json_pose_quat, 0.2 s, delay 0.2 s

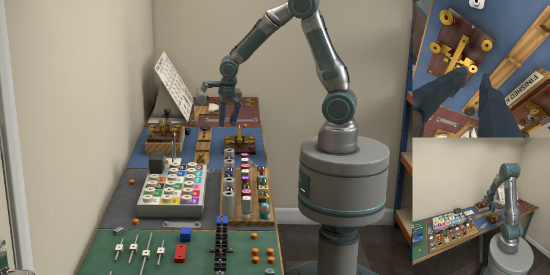R 448 -210 872, 8 -16 -98, 99 12 6, 29. Base. Camera 797 2186 1626, -11 -94 -32, -99 12 -1
{"arm": {"position": [0.448, -0.210, 0.872], "rotation": [0.083, 0.661, 0.745, -0.036], "gripper": 0.029}, "base": [0.000, 0.000, 0.000]}

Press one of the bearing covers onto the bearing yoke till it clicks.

{"arm": {"position": [0.533, -0.127, 0.905], "rotation": [0.191, 0.517, 0.833, -0.040], "gripper": 0.036}}
